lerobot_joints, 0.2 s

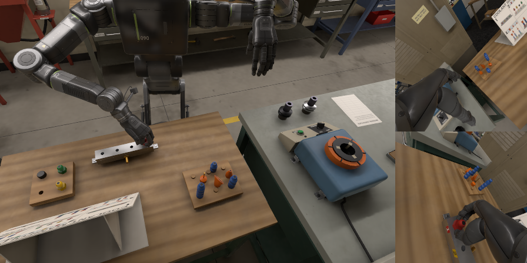R joints 70 40 -90 108 -119 46 -163, 426 -47 902, 0 0 -100, 54 84 0, 20, tips 14 29 124, 24 65 125, 6 64 125, -10 43 56, -22 42 51. L joints 107 86 -66 127 91 -94 41, 336 351 1223, 0 0 -100, -100 0 0, 96, tips 15 12 123, 21 -106 124, 4 -106 125, -13 -107 122, -28 -104 102. Torso joints 358. Base. Camera 967 97 1640, -62 9 -78, 7 100 6
{"right_j1.pos": 69.7, "right_j2.pos": 39.7, "right_j3.pos": -90.3, "right_j4.pos": 107.8, "right_j5.pos": -119.4, "right_j6.pos": 46.2, "right_j7.pos": -163.4, "right_grip.pos": 21, "right_thumb_x.pos": 14.3, "right_thumb_y.pos": 29.5, "right_thumb_z.pos": 124.0, "right_index_x.pos": 24.0, "right_index_y.pos": 65.0, "right_index_z.pos": 125.2, "right_middle_x.pos": 5.9, "right_middle_y.pos": 63.6, "right_middle_z.pos": 124.6, "right_ring_x.pos": -9.8, "right_ring_y.pos": 42.6, "right_ring_z.pos": 56.0, "right_little_x.pos": -22.0, "right_little_y.pos": 41.7, "right_little_z.pos": 51.0, "left_j1.pos": 107.1, "left_j2.pos": 85.9, "left_j3.pos": -66.4, "left_j4.pos": 127.3, "left_j5.pos": 90.9, "left_j6.pos": -93.6, "left_j7.pos": 41.1, "left_grip.pos": 100, "left_thumb_x.pos": 15.0, "left_thumb_y.pos": 12.0, "left_thumb_z.pos": 123.1, "left_index_x.pos": 21.1, "left_index_y.pos": -105.6, "left_index_z.pos": 124.2, "left_middle_x.pos": 4.0, "left_middle_y.pos": -106.2, "left_middle_z.pos": 125.3, "left_ring_x.pos": -12.5, "left_ring_y.pos": -106.9, "left_ring_z.pos": 121.5, "left_little_x.pos": -28.1, "left_little_y.pos": -104.4, "left_little_z.pos": 102.2, "t1.pos": 358.0, "forward.pos": 0.0, "left.pos": 0.0, "turn_left.pos": 0.0}

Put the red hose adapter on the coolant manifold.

{"right_j1.pos": 68.9, "right_j2.pos": 39.7, "right_j3.pos": -89.7, "right_j4.pos": 108.9, "right_j5.pos": -123.2, "right_j6.pos": 47.8, "right_j7.pos": -158.0, "right_grip.pos": 5, "right_thumb_x.pos": 17.2, "right_thumb_y.pos": 51.0, "right_thumb_z.pos": 116.5, "right_index_x.pos": 22.0, "right_index_y.pos": 52.0, "right_index_z.pos": 121.2, "right_middle_x.pos": 5.9, "right_middle_y.pos": 54.1, "right_middle_z.pos": 120.6, "right_ring_x.pos": -9.9, "right_ring_y.pos": 42.8, "right_ring_z.pos": 55.7, "right_little_x.pos": -21.6, "right_little_y.pos": 41.7, "right_little_z.pos": 51.0, "left_j1.pos": 107.1, "left_j2.pos": 85.9, "left_j3.pos": -66.4, "left_j4.pos": 127.3, "left_j5.pos": 90.9, "left_j6.pos": -93.6, "left_j7.pos": 41.1, "left_grip.pos": 100, "left_thumb_x.pos": 15.0, "left_thumb_y.pos": 12.0, "left_thumb_z.pos": 123.1, "left_index_x.pos": 21.1, "left_index_y.pos": -105.6, "left_index_z.pos": 124.2, "left_middle_x.pos": 4.0, "left_middle_y.pos": -106.2, "left_middle_z.pos": 125.3, "left_ring_x.pos": -12.5, "left_ring_y.pos": -106.9, "left_ring_z.pos": 121.5, "left_little_x.pos": -28.1, "left_little_y.pos": -104.4, "left_little_z.pos": 102.2, "t1.pos": 358.0, "forward.pos": 0.0, "left.pos": 0.0, "turn_left.pos": 0.0}
